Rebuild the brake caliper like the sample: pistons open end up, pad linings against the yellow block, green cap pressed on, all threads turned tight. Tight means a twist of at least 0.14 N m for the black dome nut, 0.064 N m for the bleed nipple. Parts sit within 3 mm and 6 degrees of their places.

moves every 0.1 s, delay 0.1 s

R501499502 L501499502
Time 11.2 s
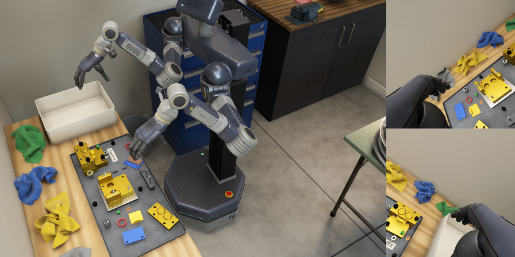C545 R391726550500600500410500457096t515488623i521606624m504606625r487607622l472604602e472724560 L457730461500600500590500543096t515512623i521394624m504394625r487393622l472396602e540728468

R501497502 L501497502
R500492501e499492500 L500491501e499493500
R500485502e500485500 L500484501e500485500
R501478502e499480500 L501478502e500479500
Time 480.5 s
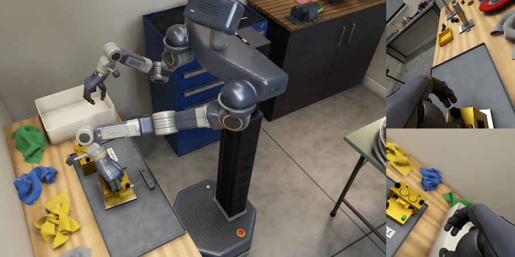C545 R388756558500600500412500452029t515525624i524569625m506568625r490540566l479539559e457755608 L415785458500600500421500562027t515475624i524432625m506432625r490460566l478461560e471733496

L502501500500488500500
hold
hold
hold
Lt500495500i500503501m500505500
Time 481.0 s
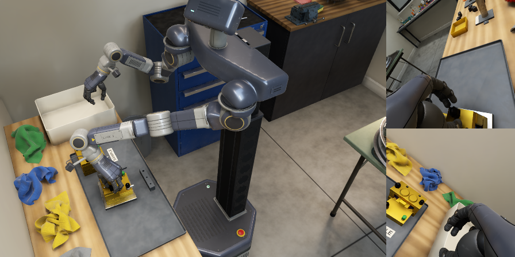C545 R388756558500600500412500452029t515525624i524569625m506568625r490540566l479539559e457755608 L415786458500600500413501549027t515475624i524432625m506432625r490460566l478461560e467728489

L502500499501501501500
Lt500495500i500504500m500505500
L502500500500502500500t500495500i500506500m500505500
L501499500500503500500t500495500i500506500m500505500
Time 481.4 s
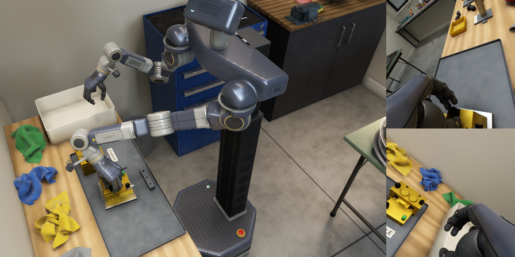C545 R388756558500600500412500452029t515525624i524569625m506568625r490540566l479539559e457755608 L415786458500600501413499550018t515470625i524435626m506437625r490460566l478461560e467728490

L501499500500505500500t500498500i500506500m500505500
L502500499500508500500t500501500i500507500m500501500
L502500499500513500500t500495499i499503499m500503499
L502499500500522500500t501487496i499504498m500505497r500499498l501500498e514515519
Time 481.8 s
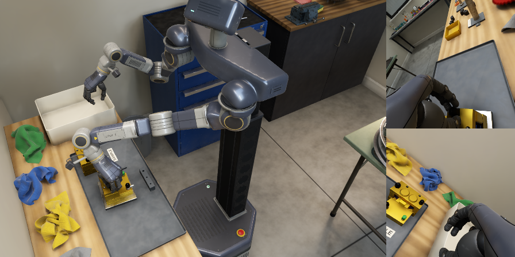C545 R388756558500600500412500452029t515525624i524569625m506568625r490540566l479539559e457755608 L415786458500600501419500559013t515469625i524442626m506440626r490460566l478461560e468730492

L502500500500531500500t501482494i498505497m500507496r500500497
L502500500500541501500t500485495i499504498m500506497l501500497
R502499500 L502500500500551501500t499485495i499505498m499506497r500500497l501500497
L502500499499555500500t499485495i499507498m499508497r500500497e545540512
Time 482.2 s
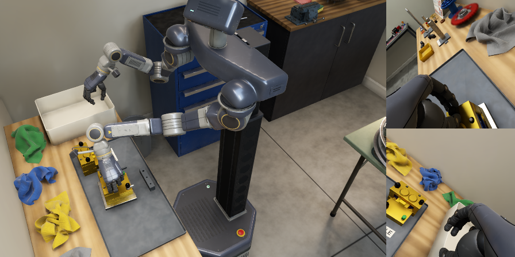C545 R388756559500600500412500452029t515525624i524569625m506568625r490540566l479539559e457755608 L415786458500600501461499592010t517466624i523441625m507441625r490460563l479461557e478741501

L502500499499556500500t499484495r500500497l500500498
L502500499500556500500r500500497l500500498
L502500499500555500500t498484494l500500498
L502500499500555500500r500499497l500499498
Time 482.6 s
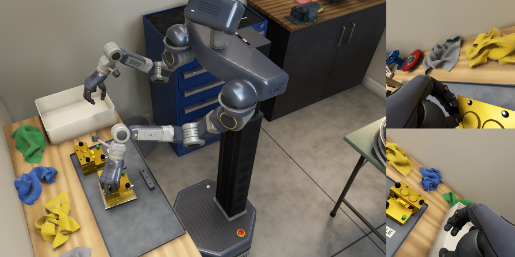C545 R388756559500600500412500452029t515525624i524569625m506568625r490540566l479539559e457755608 L415786458500600500544499590009t517465624i524442625m506441625r490460560l479461554e498758503

L501500499500556500500
L501499499501555501500
L501499499501553501500r500499498l500499499e494503481
L501500499501554500500
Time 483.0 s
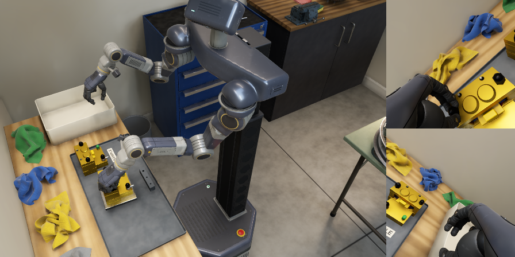C545 R388756558500600500412500452029t515525624i524569625m506568625r490540566l479539559e457755608 L415786458501600499596500527009t517465624i524442625m506441625r490459558l479460553e506765493

L501499499501555500500
L501499499502556501500r499499499l500499499e465486476
L500499499502556500500
L500499500501556500500
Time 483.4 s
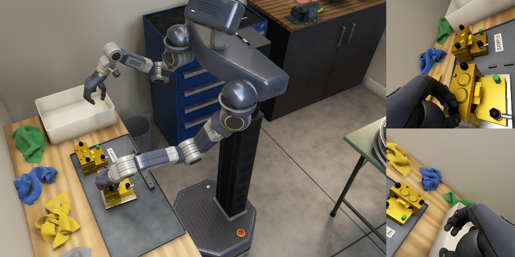C545 R388756558500600500412500452029t515525624i524569625m506568625r490540566l479539559e457755608 L415786458500600499584499446009t516466624i524443625m506441625r490458556l478459551e495762484

L501499500501556500500
L501499500501556500500e466469468
L501498500501556500500
L501498500501552500500t498483494i499505498r500499500
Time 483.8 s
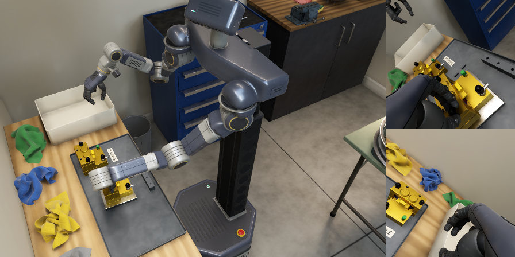C545 R388756558500600500412500452029t515525624i524569625m506568625r490540566l479539559e457755608 L415786458499600499514499401009t516466624i524443625m506442625r490458556l478458551e480752471

L501498500501545499500
L501498500501535499500
L502498501500524500500
L502498501500513500500
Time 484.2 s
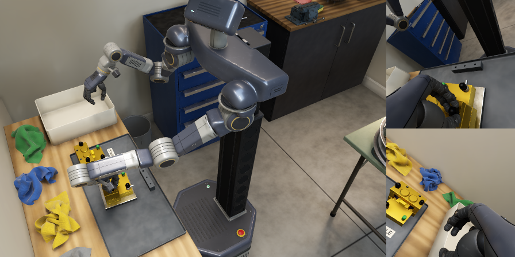C545 R388756558500600500412500452029t515525624i524569625m506568625r490540566l479539559e457755608 L415786458500600500454500411009t516466624i524443625m506442625r490457556l478458551e471738461

hold
Lt497483494
hold
Lt497486496i499504499m500506498
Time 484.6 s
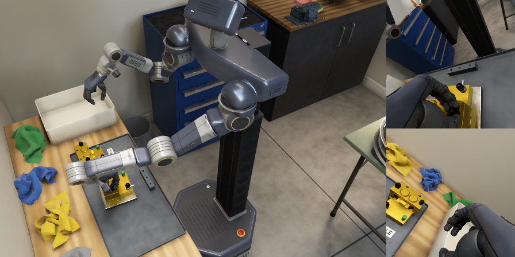C545 R388756558500600500412500452029t515525624i524569625m506568625r490540566l479539559e457755608 L415786458499600500447500415009t516466624i524443625m506441625r490457556l478458551e469735461

L501498501500498499500t499495498i500501499m500502499
L501497501500496499500t500501500i500499500m500499500
L502496501501492500500t500502500i500498500m500498500
L502494501501486500500t500503500i500497500m500497500
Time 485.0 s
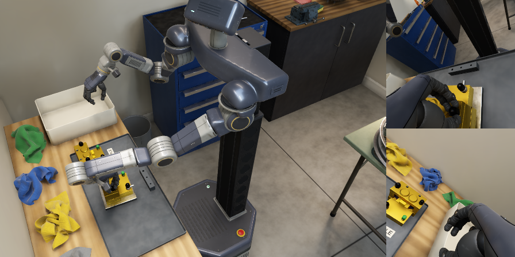C545 R388756558500600500412500452029t515525624i524569625m506568625r490540566l479539559e457755608 L415786458500600500451500413012t516468624i524442625m506440625r490457556l478458551e469735461

L502494500500478500500t500503500i500496500m500496500
L502496499500470500500t499506500i500491500m500493500r500501502l500500502
L502498499500460499500t499505500i500493500m500494500r500502506l500501504e516525518
L502499500500451499500t499503500i500495500r500501505l501503505
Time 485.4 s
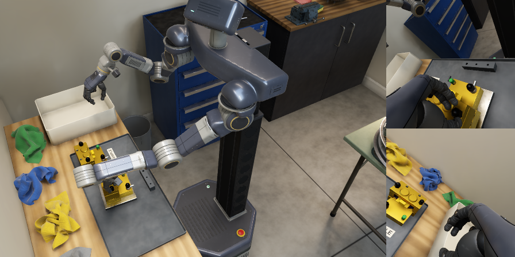C545 R388756559500600500412500452029t515525624i524569625m506568625r490540566l479539559e457755608 L415784458499600500488500401023t516473625i524435625m506435625r490458557l478458552e474743464

L501499500500448500500r500501503l501502505
L501499500500448500500r500502504l500500503
L501499499500447500500l500500503e530523530
L502499499500447500500
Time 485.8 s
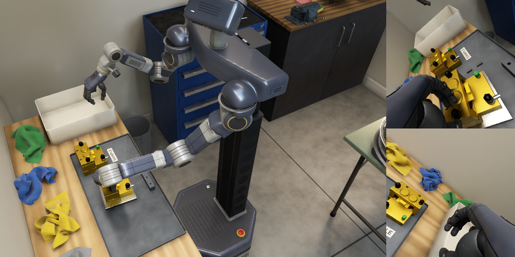C545 R388756558500600500412500452029t515525624i524569625m506568625r490540566l479539559e457755608 L415784458500600500563500422028t515475624i524432625m506432625r490460563l478460557e485756476

L502499499500448500500r500500502l501501502
L501500499500448500500e530514525
L501500499500447500500r500499501
L501499500500447500500r500499501
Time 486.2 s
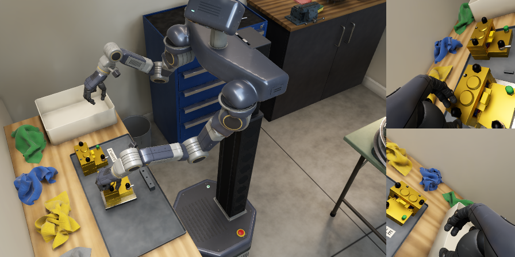C545 R388756558500600500412500452029t515525624i524569625m506568625r490540566l479539559e457755608 L415784458500600500600500492028t515475625i524432625m506432625r490461565l479461559e499764488

L500499500500447500500
L500500500500447499500
L500500501500448499500
L501499501500447499500e479479523
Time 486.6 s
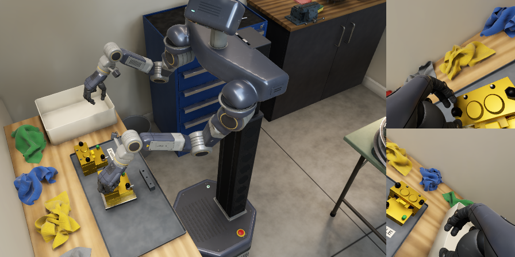C545 R388756558500600500412500452029t515525624i524569625m506568625r490540566l479539559e457755608 L415784458500600501575500566028t515475625i524432625m506432625r490460566l479461560e504764496

L501499500499447499500
L501499500499447499500
L501499500500447499500
L501500500500447500500
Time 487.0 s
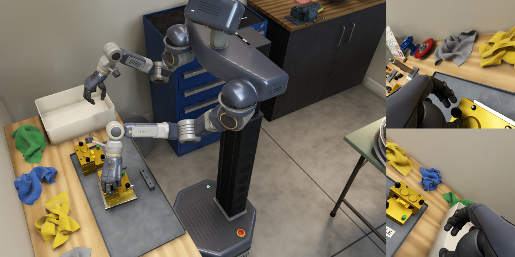C545 R388756559500600500412500452029t515525624i524569625m506568625r490540566l479539559e457755608 L415784458500600500503500600028t515475625i524432625m506432625r490460566l479461560e493754504

L501501499500451500500
L502501499500457500500
L502502500500467500500
L502503500500477500500
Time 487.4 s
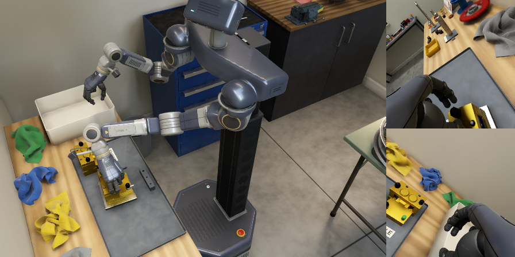C545 R388756558500600500412500452029t515525624i524569625m506568625r490540566l479539559e457755608 L415785458500600500438500578028t515475624i524432625m506432625r490460566l479461560e476739500

L502503500501488500500
hold
L501502499500500500500
Lt502501500
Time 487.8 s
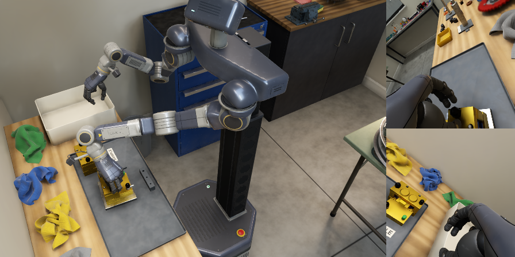C545 R388756559500600500412500452029t515525624i524569625m506568625r490540566l479539559e457755608 L415785458500600500426500568027t514474624i524432625m506432625r490460566l479461560e471733496

Lt502497500i500502500m500503500
Lt502496500i500504500m500505500
Lt501496500m500505500
L502502500500502500500t500496500i500504500m500505500
Lt500497500i500504500m500505500
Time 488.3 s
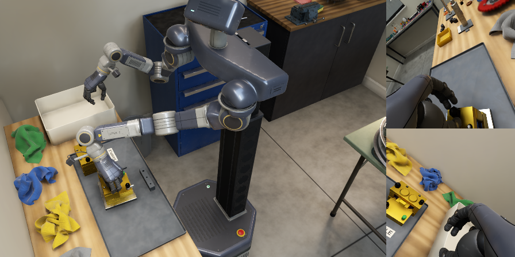C545 R388756558500600500412500452029t515525624i524569625m506568625r490540566l479539559e457755608 L415786458500600500426500568020t515471624i524435625m506436625r490460566l479461560e471733495

L502499500500503500500t500497500i500504500m500505500
L502499500500505500500t500496500i500504500m500505500
L501499500500508501500t500501500i500504500m500506500e504504507
L501499499500512501500t500498500i499501500m500501499
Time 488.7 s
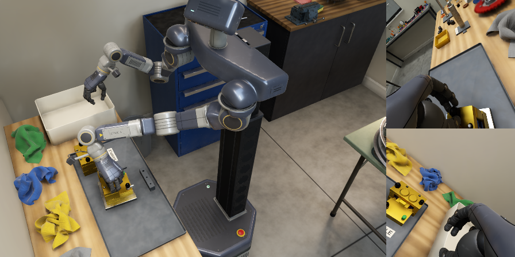C545 R388756558500600500412500452029t515525624i524569625m506568625r490540566l479539559e457755608 L415786458500600500430500571013t515469624i524439625m506441626r490460566l479461560e472735497

L501500499500520500500t501492498i499503499m500504498r500500498l500500499
L501500500500529500500t501485495i499505498m500505496r500500497l501500497
L501500500500540500500t501487496i499504498e533530516
L501500499500549501500t500489496i499504498r500500497
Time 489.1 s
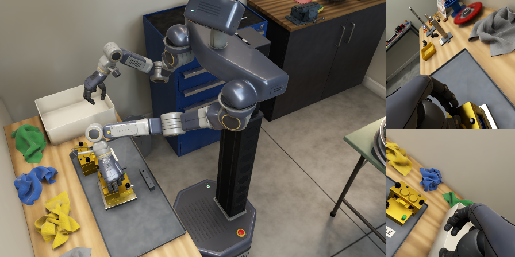C545 R388756558500600500412500452029t515525624i524569625m506568625r490540566l479539559e457755608 L415786458500600500455500589011t516467624i524441625m506442626r490460565l479461559e479742502

L501500499500554501500i499505498m500507497r500500497l501500497
L501500499500555500500t500487496i499506498
L501500500500555500500t500486496i499507498m500508497r500500497
L501499500500555500500t500485495r500500497l500500498
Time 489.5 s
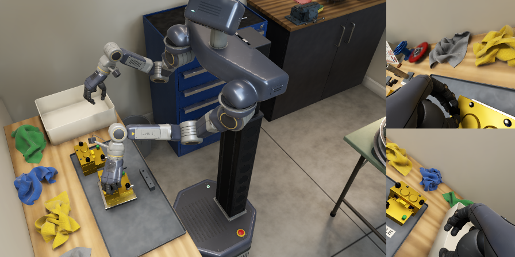C545 R388756558500600500412500452029t515525624i524569625m506568625r490540566l479539559e457755608 L415786458500600501532499595010t516467624i524441625m506442625r490460561l479461555e497757503

L501499500500554500500l500500498
L501500500500554500500r500499498e507510481
L501500501500555501500r500499498l500499498
L501500501501555501500
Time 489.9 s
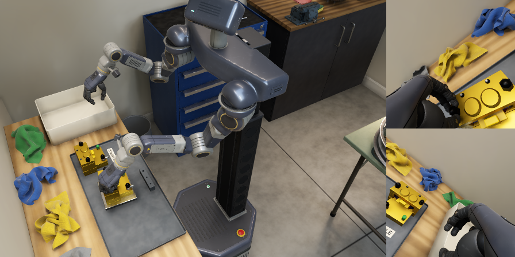C545 R388756558500600500412500452029t515525624i524569625m506568625r490540566l479539559e457755608 L415786458501600500592499540010t516466624i524441625m506442625r490460558l479461553e505765494

L501500501501555500500
L501499501500555500500m499509496r499499499l500499499e467486478
L501499501500556501500
L502499501501555501500
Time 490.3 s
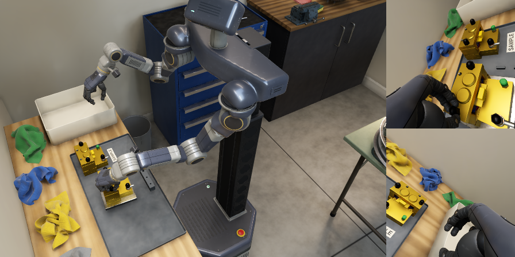C545 R388756558500600500412500452029t515525624i524569625m506568625r490540566l479539559e457755608 L415786458501600500591499459010t516466624i524441625m506442625r490459557l479460551e495762485

L502499501501550501500t500485495r500498499l500499500
L502499501500545500500e472477476
L502499501500535500500
L502499500500523500500
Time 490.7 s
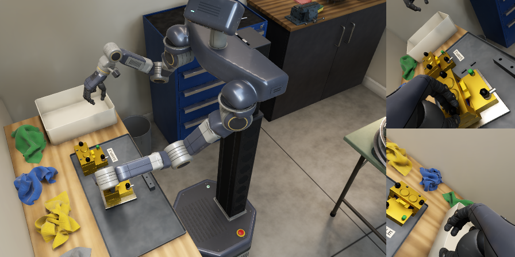C545 R388756558500600500412500452029t515525624i524569625m506568625r490540566l479539559e457755608 L415787458500600500536500407009t515467624i524442625m505442625r490457556l478459551e482753473

L502499500500512500500
hold
hold
L502498500500498501500t500488496i499504498m500506497
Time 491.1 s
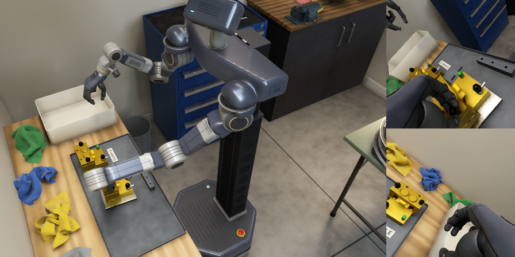C545 R388756558500600500412500452029t515525624i524569625m506568625r490540566l479539559e457755608 L415787458500600500514500401009t515467624i524442625m505442625r490457556l478458551e478749469

L502497500500495501500t500495499i500502500m500503499
L502496500500490500500t500501500i500499500m500499500
L502495500500484500500t500502500i500498500m500498500
L501494500500475500500t501503500i500497500m500497500
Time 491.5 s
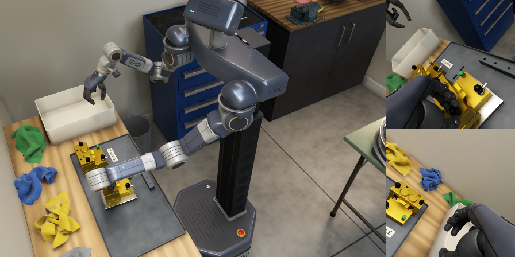C545 R388756558500600500412500452029t515525624i524569625m506568625r490540566l479539559e457755608 L415786458500600500521500402011t515467624i524441625m505441626r490457556l478458551e479751470

L501496500500466500500t500504500i500496500m500496500
L501499500500455500500t500506500i500493500m500492499r500501502l500501501e524519527
L501500500500447500500m501493499r500502506l501502505
L502500499500444500500r500501505l500501504
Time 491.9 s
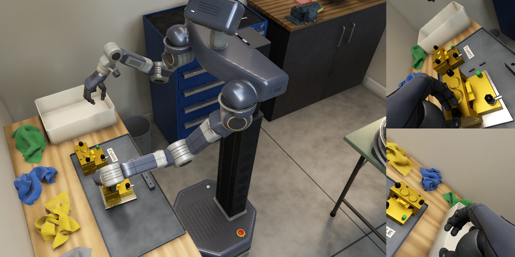C545 R388756558500600500412500452029t515525624i524569625m506568625r490540566l479539559e457755608 L415785458500600500567500426020t515472624i524437625m505436626r490457556l478458551e487758479

L502499499500443500500i500498500r500501503l500501503e534515527
L501500499500444500500i500499501r500502504l501502503
L501501500500446500500l501502503
L501502500500449500500
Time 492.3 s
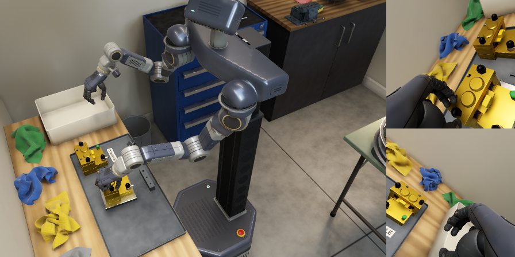C545 R388756559500600500412500452029t515525624i524569625m506568625r490540566l479539559e457755608 L415784458500600501600500502027t515475624i524432625m506432625r490459561l478461556e502765490

L500503500499454499500r500500502
L500503500499464499500l500499501e494492517
L501503500500475500500r500499501
L502503500500487500500r500499501l500499501
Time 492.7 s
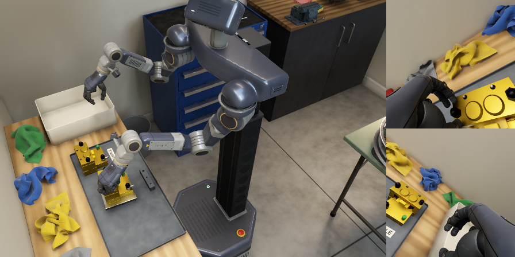C545 R388756558500600500412500452029t515525624i524569625m506568625r490540566l479539559e457755608 L415786458500600500576500565028t514475624i524432626m506432625r490461565l479462558e504763498

hold
hold
hold
Lt500498501i500505500m500502501
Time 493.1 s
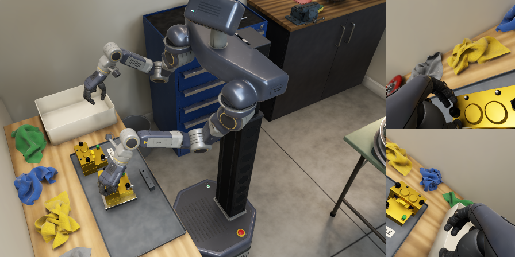C545 R388756558500600500412500452029t515525624i524569625m506568625r490540566l479539559e457755608 L415786458500600500568500573028t515475624i524432626m506432625r490460566l478461559e504763499

Lt500496501i500506500m500504501
L501499500i500507499
Lt500494500i499507500m500506500
L501500499500499500500t500493500i499506500m500506500
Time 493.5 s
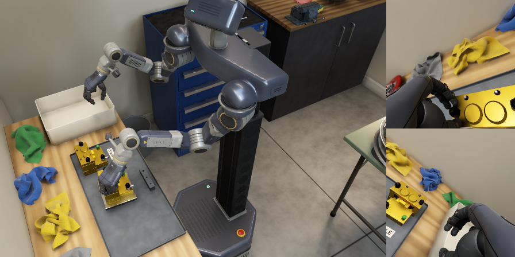C545 R388756558500600500412500452029t515525624i524569625m506568625r490540566l479539559e457755608 L415786458500600500568500573019t515471625i524438625m506435626r490460566l478461559e504763499

Li500503500m500506499
Lt500499499i500499499m500506499
Li500499499m500506500
Lt501492498i499505499m500501499
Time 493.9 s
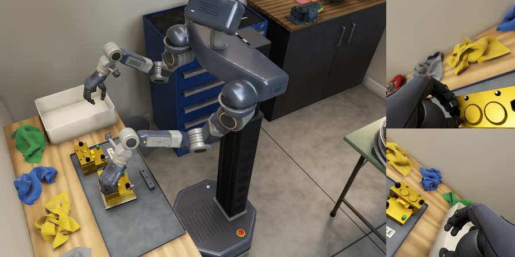C545 R388756558500600500412500452029t515525624i524569625m506568625r490540566l479539559e457755608 L415786458500600500567500574013t514469625i524440626m506441625r490460566l478461559e504762499

Lt502483496i498510498m500504498r500500498l501500498
L502499500500501500500t502481495i498511497m500504497r500500497
L501499500500505500500t502481494m500505497l501500497
L501500500500511500500t501481494i498512496m500506497r500500497
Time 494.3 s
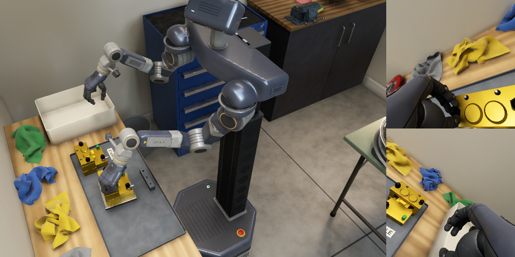C545 R388756559500600500412500452029t515525624i524569625m506568625r490540566l479539559e457755608 L415786458500600500569500573010t515466625i524441626m506442625r490460564l479461557e504763499

L501500499500520500500r500500497l501500498
L501500499500528500500t502481493l500500498
L501500500501537500500t503479493i497512496m500507497r500500497l500500498
L501500500501544500500t503477491i497513495m499508496l500500498e494502485
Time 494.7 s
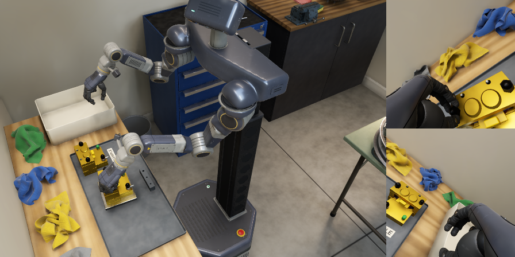C545 R388756558500600500412500452029t515525624i524569625m506568625r490540566l479539559e457755608 L415786458500600500590500544009t514466625i524441626m506443625r490460561l479461555e505765496

L501500500500545501500t503475490i497515494m499509495r500499497l500499498
L501500501500543501500l500499498
L500500501500534500500t500475490m500508496
L500499501500524500500t499476490r499499498l500499499
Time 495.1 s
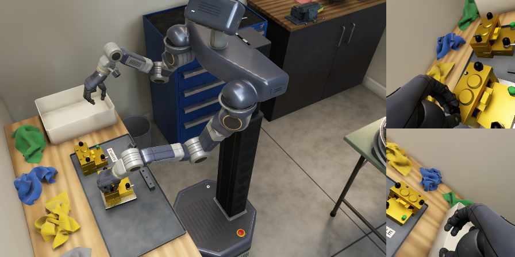C545 R388756558500600500412500452029t515525624i524569625m506568625r490540566l479539559e457755608 L415786458500600500598500482007t518465625i525442626m505444624r491459558l479460552e501765488

L501499501500513501500
L501499501500505501500t496476490m501506497l500499499
hold
Lt495476490r500498499l500499499
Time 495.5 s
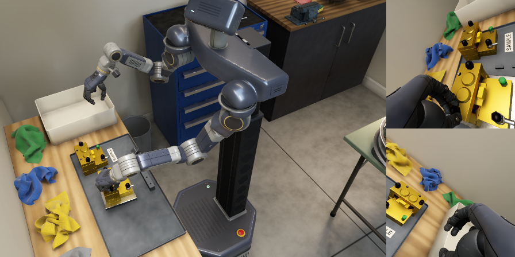C545 R388756558500600500412500452029t515525624i524569625m506568625r490540566l479539559e457755608 L415786457499600500594501465007t519465624i525441626m505445624r490458556l478459551e497764485

Lt495474489i496516494m500507497
L501499502500503499500t495473488i496517493m500507496
L501499502500507500500t495472488m500508496
L500499502500514500500
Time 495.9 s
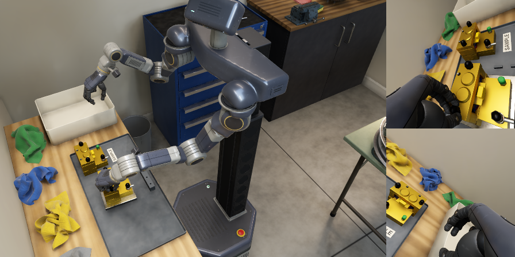C545 R388756558500600500412500452029t515525624i524569625m506568625r490540566l479539559e457755608 L415786457500600500593500462007t519465624i525441626m505445624r490457556l478458551e497763485

L501499502500519500500e485491494
L501499502500518500500t494472488
L501499502500514500500
L501499502500509500500t492473487
